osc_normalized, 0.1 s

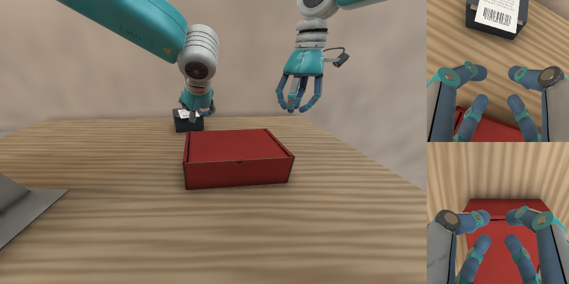R 572 -208 950, 1 0 -100, -77 64 -1, 27, tips 0 -20 123, 20 0 123, 0 20 123, -20 0 123. L 643 51 916, 71 12 -70, 70 -28 66, 34, tips 0 24 123, 24 0 124, 0 -24 123, -24 0 123. Base. Head 0 28. Camera 168 0 1060, 88 0 -47, 0 -100 0

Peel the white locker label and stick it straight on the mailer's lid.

[0.000, 0.000, 0.000, 0.000, 0.000, 0.000, 0.57, 0.000, 0.000, 0.000, 0.000, 0.000, 0.000, 0.000, 0.000, 0.000, 0.000, 0.000, 0.000, 0.046, 0.027, -0.017, 0.049, -0.053, -0.089, 0.46, 0.000, 0.000, 0.000, 0.000, 0.000, 0.000, 0.000, 0.000, 0.000, 0.000, 0.000, 0.000, 0.000, 0.000, 0.000, 0.000, 0.000]
